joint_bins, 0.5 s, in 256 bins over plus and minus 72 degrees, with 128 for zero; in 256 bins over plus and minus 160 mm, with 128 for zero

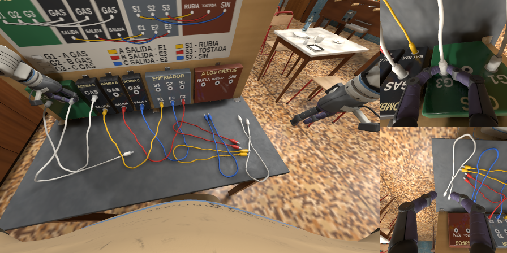R joints 140 61 -122 127 -79 16 53, 343 -367 241, 20 3 -98, -17 99 0, 27, tips 0 -22 146, 0 22 146. L joints 104 52 -107 54 -69 7 11, 523 539 171, 34 4 -94, -11 99 0, 9, tips 0 13 145, 0 -13 145. Torso joints 527. Base. Head 0 54. Camera 88 -1 567, 59 0 -81, 0 -100 0

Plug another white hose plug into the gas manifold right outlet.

128 128 128 128 128 128 128 55 128 128 128 128 128 128 128 132 129 135 127 125 130 0 128 148 140 128 100 147 128 128 128 128 128 128
